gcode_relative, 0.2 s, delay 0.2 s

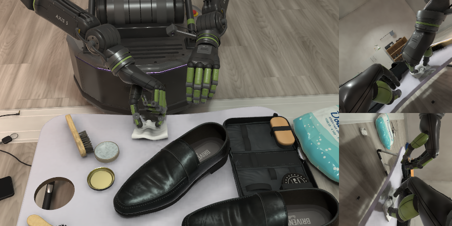R 518 11 279, 67 -3 -74, 6 100 1, 16, tips 15 25 125, 15 68 125, 7 43 74, -10 40 66, -21 39 60. L 465 121 303, 59 -16 -79, -76 21 -61, 6, tips 15 -37 125, 21 -57 125, 4 -57 125, -13 -58 122, -28 -60 110. Camera 1152 13 883, -74 5 -67, 7 100 0

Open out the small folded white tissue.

T1 G91 G1 X0.6 Y0.2 Z2.7 A0.0 B0.0 C0.0 S13.6
T2 G91 G1 X0.0 Y0.0 Z0.0 A0.0 B0.0 C0.0 S6.0
